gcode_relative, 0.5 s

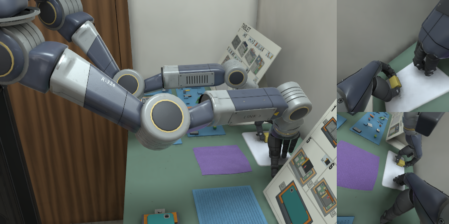R 647 -85 26, -3 -13 -99, 34 93 -14, 96, tips 15 -12 123, 21 106 124, 4 107 125, -13 107 122, -28 104 102. L 686 67 22, 2 0 -100, -100 0 -2, 28, tips 17 -27 124, 24 -69 125, 7 -69 125, -10 -43 56, -22 -42 51. Base. Camera 324 -816 559, 5 90 -44, 100 -7 -3

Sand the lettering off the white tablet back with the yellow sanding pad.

T1 G91 G1 X-0.2 Y0.4 Z0.2
T1 M100 (middle) 0.1 -0.4 1.1
T2 G91 G1 X0.3 Y-13.0 Z0.0 A0.0 B0.0 C0.0 S12.7
M100 (base) 0.0 0.0 0.1
